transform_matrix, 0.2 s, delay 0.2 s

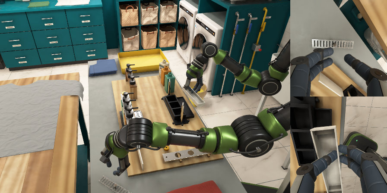R 527 -202 128, -5 -1 -100, -84 -54 5, 0, tips 0 -9 145, 12 6 146, -12 6 147. L 782 370 137, 19 6 -98, 92 -36 16, 21, tips 0 20 146, 12 -18 147, -12 -18 147. Base. Camera 543 856 835, 19 -79 -59, -97 -22 -1
right matrix: 0.539 -0.841 -0.051 0.527 -0.842 -0.539 -0.007 -0.202 -0.022 0.046 -0.999 0.128; gripper: 0.000; thumb: 0.000 -0.009 0.145; index: 0.012 0.006 0.146; middle: -0.012 0.006 0.147
left matrix: 0.347 0.919 0.188 0.782 0.930 -0.363 0.056 0.370 0.119 0.155 -0.981 0.137; gripper: 0.021; thumb: 0.000 0.020 0.146; index: 0.012 -0.018 0.147; middle: -0.012 -0.018 0.147
base: 0.000 0.000 0.000

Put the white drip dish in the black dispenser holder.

right matrix: 0.424 -0.904 -0.050 0.563 -0.905 -0.425 -0.009 -0.220 -0.013 0.049 -0.999 0.059; thumb: 0.000 0.003 0.139; index: 0.012 -0.004 0.142; middle: -0.012 -0.005 0.142
left matrix: 0.347 0.919 0.188 0.782 0.930 -0.363 0.055 0.370 0.119 0.155 -0.981 0.137; index: 0.012 -0.019 0.147; middle: -0.012 -0.019 0.147
